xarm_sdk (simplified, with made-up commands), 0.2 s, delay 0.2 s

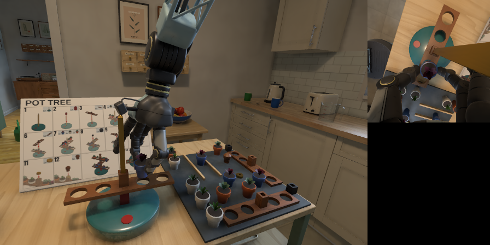R 694 200 152, 2 21 -98, 100 9 4, 38, tips 0 -32 176, 30 95 176, 0 29 178, -30 94 177. Camera 285 389 399, 75 -59 -29, -60 -80 5
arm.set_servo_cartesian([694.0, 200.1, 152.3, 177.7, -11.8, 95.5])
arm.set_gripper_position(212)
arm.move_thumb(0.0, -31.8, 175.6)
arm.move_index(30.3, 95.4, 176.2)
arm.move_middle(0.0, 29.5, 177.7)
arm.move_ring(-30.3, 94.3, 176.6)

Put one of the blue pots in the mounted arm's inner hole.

arm.set_servo_cartesian([693.5, 200.4, 144.9, 177.4, -12.0, 95.6])
arm.set_gripper_position(130)
arm.move_thumb(0.0, -22.5, 173.0)
arm.move_index(30.3, 95.0, 176.4)
arm.move_middle(0.0, 16.6, 174.4)
arm.move_ring(-30.3, 94.2, 176.7)
